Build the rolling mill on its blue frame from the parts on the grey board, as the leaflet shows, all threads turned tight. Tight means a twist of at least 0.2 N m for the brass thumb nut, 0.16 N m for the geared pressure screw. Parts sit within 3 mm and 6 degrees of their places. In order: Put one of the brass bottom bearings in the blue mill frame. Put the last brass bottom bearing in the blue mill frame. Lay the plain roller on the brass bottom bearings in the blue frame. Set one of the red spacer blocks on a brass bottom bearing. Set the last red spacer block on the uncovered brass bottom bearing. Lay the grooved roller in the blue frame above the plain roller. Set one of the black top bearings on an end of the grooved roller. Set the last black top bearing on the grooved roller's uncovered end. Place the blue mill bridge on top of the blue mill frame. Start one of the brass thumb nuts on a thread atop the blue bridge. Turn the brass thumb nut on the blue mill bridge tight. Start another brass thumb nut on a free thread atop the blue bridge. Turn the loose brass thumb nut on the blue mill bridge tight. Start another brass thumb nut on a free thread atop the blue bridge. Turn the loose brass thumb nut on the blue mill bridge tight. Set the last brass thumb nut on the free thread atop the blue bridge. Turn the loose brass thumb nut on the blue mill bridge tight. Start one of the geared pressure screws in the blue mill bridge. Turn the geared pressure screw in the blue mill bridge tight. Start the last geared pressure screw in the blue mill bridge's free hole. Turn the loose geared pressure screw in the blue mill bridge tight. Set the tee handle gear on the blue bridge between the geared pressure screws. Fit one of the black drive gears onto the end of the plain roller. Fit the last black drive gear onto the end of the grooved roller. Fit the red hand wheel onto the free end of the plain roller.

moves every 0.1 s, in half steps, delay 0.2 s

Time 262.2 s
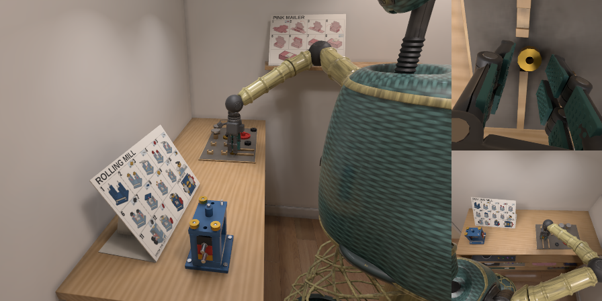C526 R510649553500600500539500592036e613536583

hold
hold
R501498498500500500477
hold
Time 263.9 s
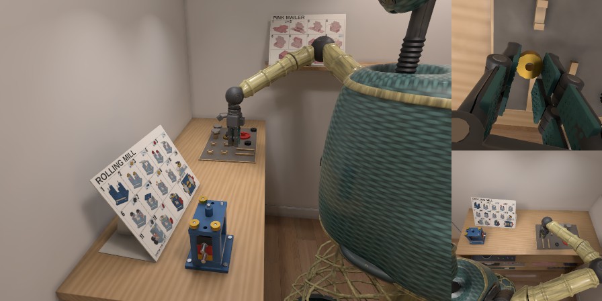C526 R509633545500600500524500597024e613528581

R492482410500416500500
R491482412498412499500
R490482413498412499500
R491482412500414500500
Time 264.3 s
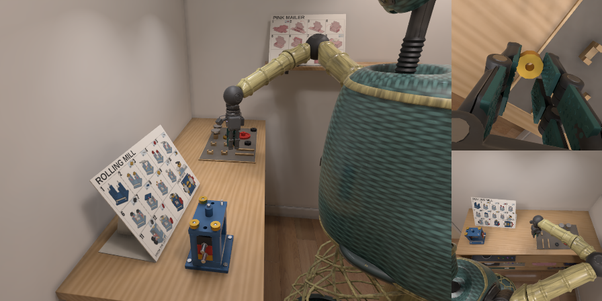C526 R507629524500600500456500590024e604526578

R491482412500414500500
R491482412498414499500e449500482
R491482412498414499500e447502481
R491482412500414500500e444498478
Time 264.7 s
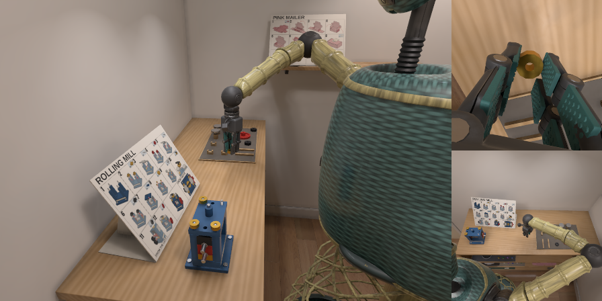C526 R505625504500600500410500544024e593525574

R491480412500412500500
R491482412500412500500
R491482412498414499500
R491482412498414499500
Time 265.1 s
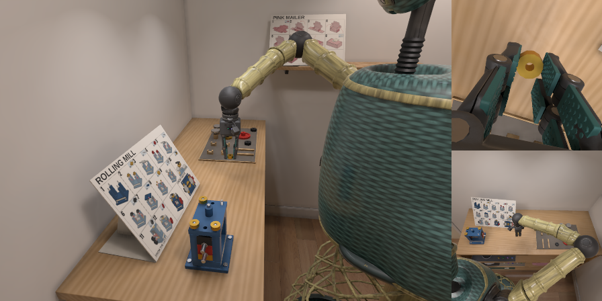C526 R503621485500600501402500478024e580523568

R491482412500414500500
R491482412499414502500
R491482412498414499500e437512464
R490482413498412499500e437514461
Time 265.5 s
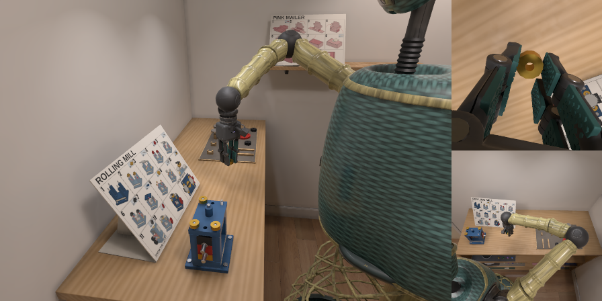C526 R501617468500600501430501428024e566523560

R490484413500412500500e436512457
R491482412500414500500
R492482410500414500500
R491482412499414502500
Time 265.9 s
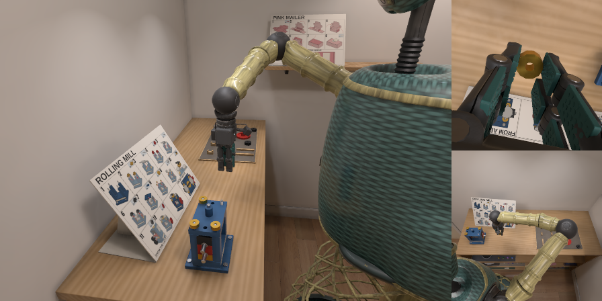C526 R499613448500600500490501400024e551525550

R490482413500412500500
R490482413498412499500
R491482412498414499500
R493482412499422502500
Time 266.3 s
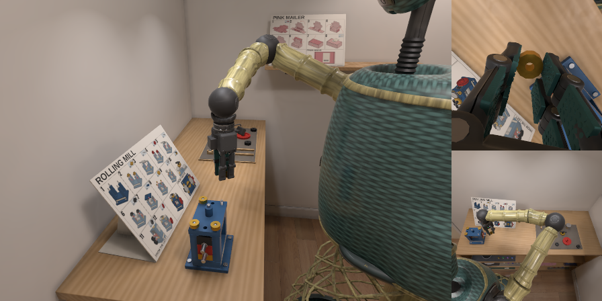C526 R497609429500600501554500416024e538528537

R494484415499432502500
R493492426500454500500
R493504439500478500500
R497514465499492502500
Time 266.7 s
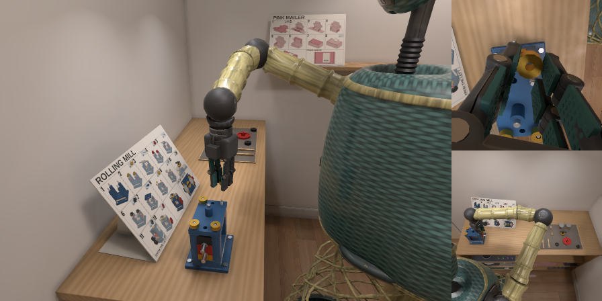C526 R495606408500600500591500459023e527530523

R500522487
R501516498
hold
hold
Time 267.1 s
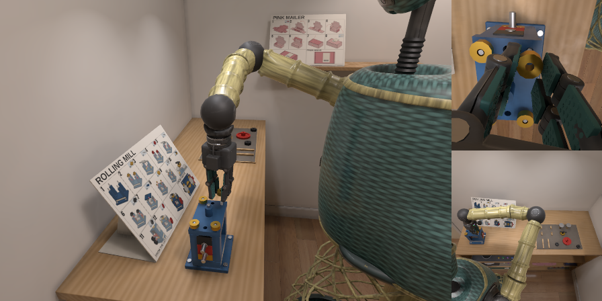C526 R495609403500600500593500463023e524532519

hold
hold
hold
hold
hold
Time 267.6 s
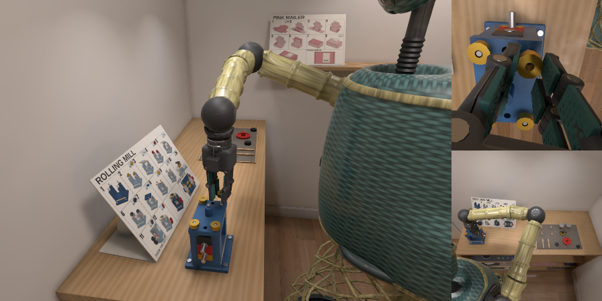C526 R495609403500600500593500462023e524532519

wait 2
R501506503501500498500
R501514503
R500516500
R499516497
R499514497
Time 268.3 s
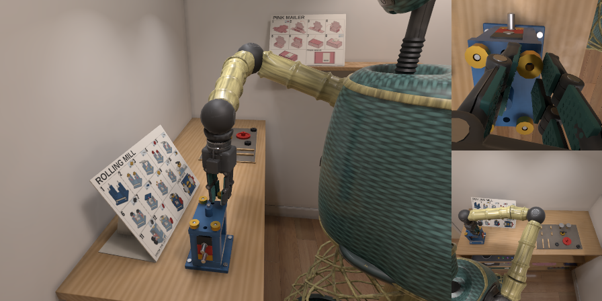C526 R495612404500600500593500462023e524533519

R501514498
R502512501
R502508501
R500504500
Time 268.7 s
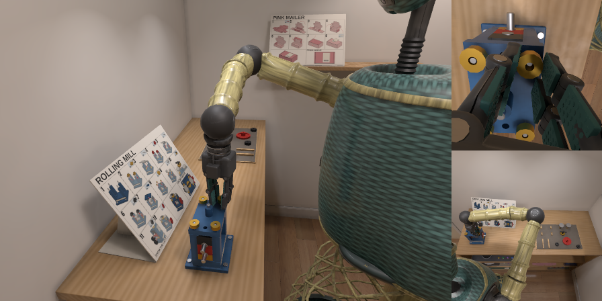C526 R495615403500600500593500462023e523535518

hold
hold
R500504500500498500511
hold
hold
